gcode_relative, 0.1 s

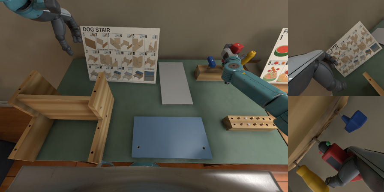R 696 -503 974, 46 -89 -5, 89 46 1, 58, tips 15 10 125, 21 83 125, 4 83 125. L 494 244 1137, -1 0 -100, -100 -1 1, 59, tips 16 -9 124, 21 -83 125, 4 -83 125. Base. Camera 133 1 1369, 56 1 -83, 2 -100 0

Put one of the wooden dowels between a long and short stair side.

T1 G91 G1 X1.0 Y0.4 Z18.6 A0.0 B0.0 C0.0 S58.5
T2 G91 G1 X0.0 Y0.0 Z0.0 A0.0 B0.0 C0.0 S58.6
